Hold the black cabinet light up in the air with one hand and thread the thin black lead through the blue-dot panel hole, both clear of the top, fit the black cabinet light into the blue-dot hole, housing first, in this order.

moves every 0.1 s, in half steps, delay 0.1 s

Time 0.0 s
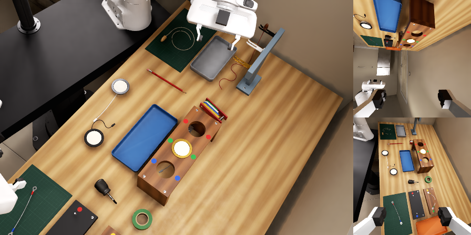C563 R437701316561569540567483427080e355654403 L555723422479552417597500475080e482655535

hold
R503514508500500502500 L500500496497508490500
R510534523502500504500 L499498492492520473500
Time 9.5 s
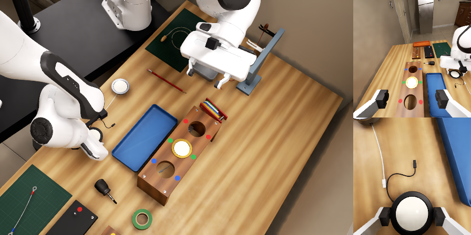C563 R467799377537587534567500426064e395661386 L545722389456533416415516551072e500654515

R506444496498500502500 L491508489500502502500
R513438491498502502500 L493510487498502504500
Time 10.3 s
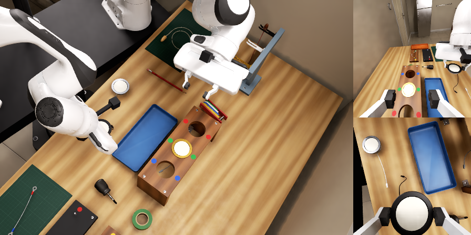C563 R475770372534590528563500422064e376654397 L540727382453529417416512552050e503655508

R544424475500506498500 L486518477
R544426473502506496500 L484516477498500506500
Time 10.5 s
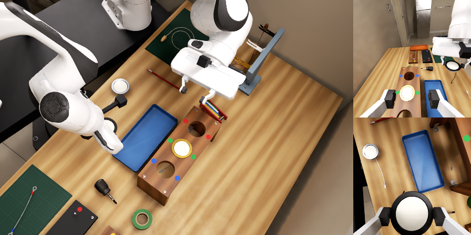C563 R481759368534590526561500421064e373654399 L538729379451527417416511553050e503656506

R544426473504506494500 L482516476498502506500
R546426474504506494500 L484518477500502506500
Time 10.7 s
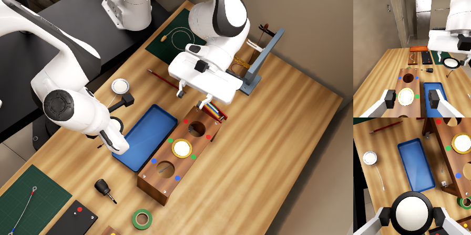C563 R486751365536590526559500419064e373654399 L536731376451525417416509553050e504656503

R546428472502506496500 L484518477500500506500
R548428472502508496500 L484516477498500506500
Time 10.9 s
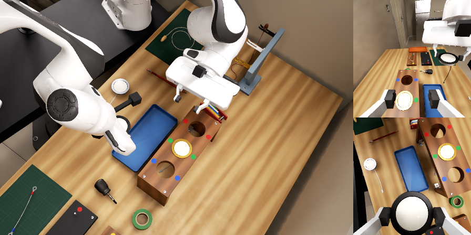C563 R491743362538589527557500418064e373654398 L534733374449524417416508554050e505657500

R553432468502508494500 L484518477500502506500
R557440466503506492500 L486518477500502506500
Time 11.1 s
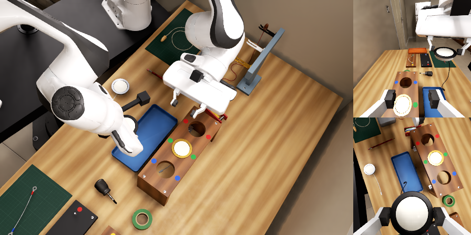C563 R497735359540588526554500416064e374654397 L532735371449523417416506554050e506658498

R563448463507506491500 L486516477498500504500
R567456461509506487500 L484518477498500504500
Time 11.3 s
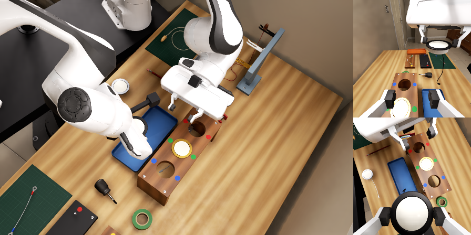C563 R503728355543586526552500415064e377655394 L531737368448521418416505554050e507659495

R569470459507504485500 L484516477500500506500
R567478461507504487500 L486514479500500506500
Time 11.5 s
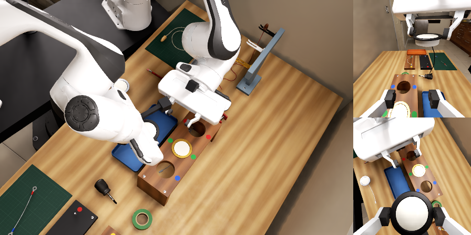C563 R511724350547583528551500414064e382656390 L529739366447520417416503554050e507660492

R559486467507504489500 L487512483
R550488472505504488500 L489512487500500504500
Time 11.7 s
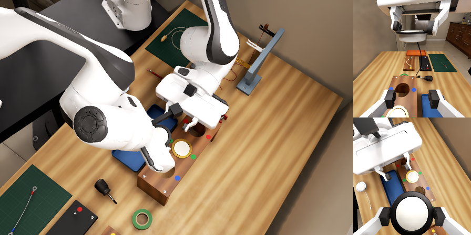C563 R518722346551581530549501413064e387658385 L527740363447519418416502555050e508661490

R538492481503502490500 L491506489
R525494486502502494500 L495508492500500502500
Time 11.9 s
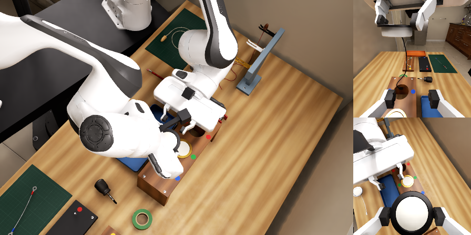C563 R523720343555578530548500412064e391660382 L526741362446518417416501555050e508662489

R513498493502502496500 L496506494
L498504496
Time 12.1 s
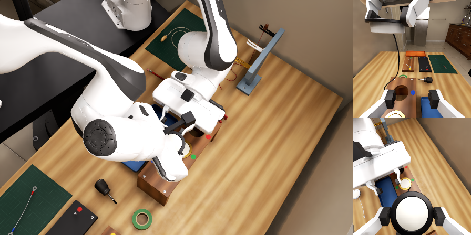C563 R525720341556577531548500412064e393661380 L525742361446518418416500555050e508662487

L498500498
R500498500
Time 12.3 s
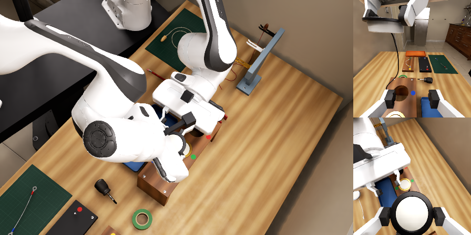C563 R526720342556577531548500412064e393661380 L525743361446518418416500555050e509663487

hold
hold
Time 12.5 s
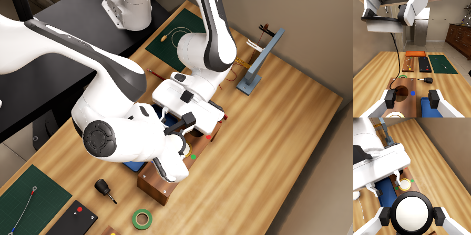C563 R526720341556577531548500412064e393661380 L525742361446518418416500555050e509663487

hold
hold
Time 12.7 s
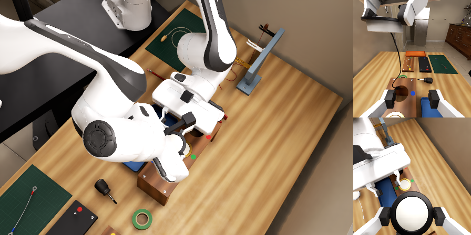C563 R526720341556577531548500412064e393661380 L525742361446518418416500555050e509663487

hold
hold
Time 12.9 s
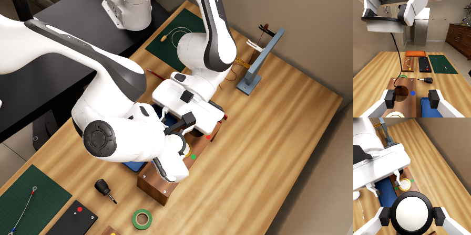C563 R526720341556577531548500412064e393661380 L525742361446518418416500555050e509663487

hold
hold
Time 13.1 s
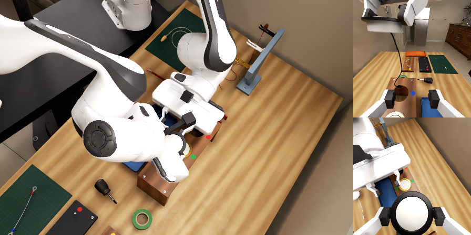C563 R526720341556577531548500412064e393661380 L525742361446518418416500555050e509663487

hold
hold
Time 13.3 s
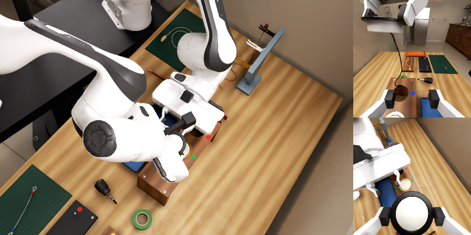C563 R526720341556577531548500412064e393661380 L525742361446518418416500555050e509663487

hold
L500500472500502502500
L499498444500502502494
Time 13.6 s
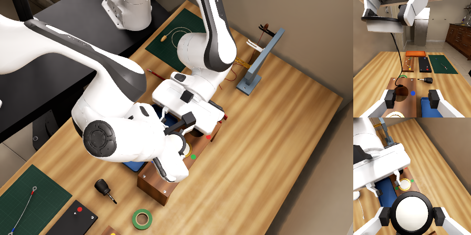C563 R526720341556577531548500412064e393661380 L525742361446518418416500555050e509663487

L493500437
L486498447500500500486
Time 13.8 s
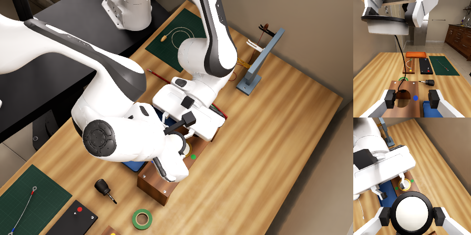C563 R526720341556577531548500412064e393661380 L525742354445517418417499556050e510665483

L480500454
L479502462
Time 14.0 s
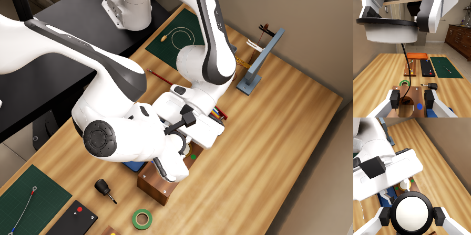C563 R526720342556577531548500412064e393661380 L524742350445517418417499556037e510667479

L488500479
hold
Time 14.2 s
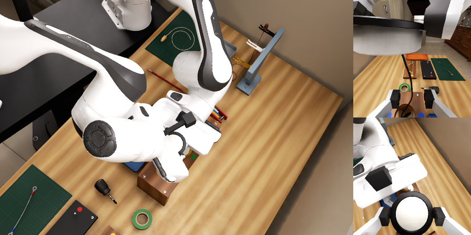C563 R526720341556577531548500412064e393661380 L521742344445517418417499556036e510669476

L498498500498498500500
R500500500
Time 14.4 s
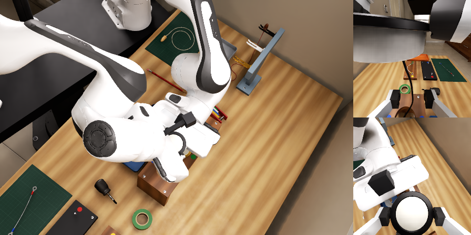C563 R526720341556577531548500412064e393661380 L521742343445517418417499556036e510669476

hold
L500500500500500500464
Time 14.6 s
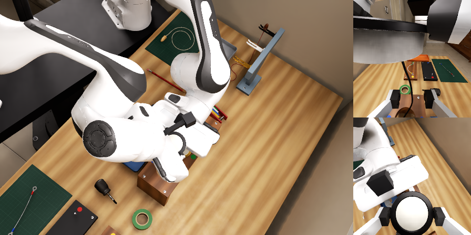C563 R526720341556577531548500412064e393661380 L521742343446517418417500555036e510669476

hold
hold
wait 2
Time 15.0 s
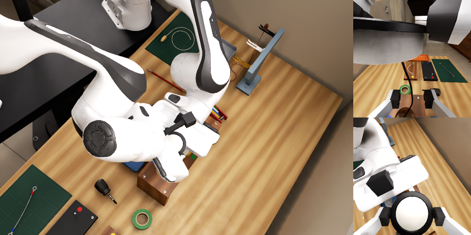C563 R526720341556577531548500412064e393661380 L521742343446517418417500555036e510669476

hold
hold
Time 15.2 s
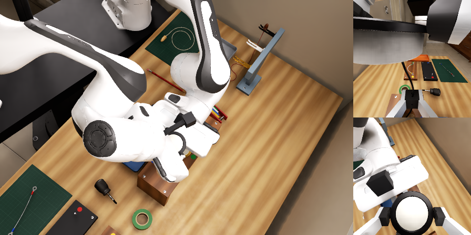C563 R526720341556577531548500412064e393661380 L521742343446517418417500555000e510669476

hold
hold
